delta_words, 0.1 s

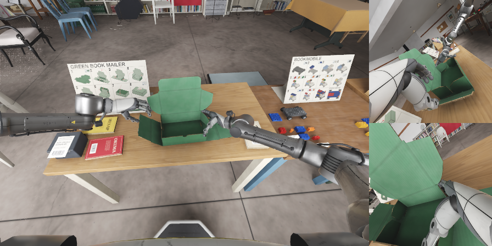R 77 622 509, -90 41 -16, -7 22 97, 104, tips 6 -40 114, 25 143 112, 6 143 112, -12 144 108. L -204 538 481, 39 91 17, -85 42 -32, 52, tips 13 -17 134, 25 -86 135, 6 -85 135, -12 -87 131. Base. Head 0 50. Camera 681, 0 77 64, 100 0 0

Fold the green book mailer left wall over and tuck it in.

R left 1 down 6 near 1 tipaway 2t500504503i500498501m500500500r500500500 L left 45 down 5 near 11 tipnear 2 cw 10 tipleft 3 open 1t500501500i500500500m500500500r500500500 B500500500 E499500
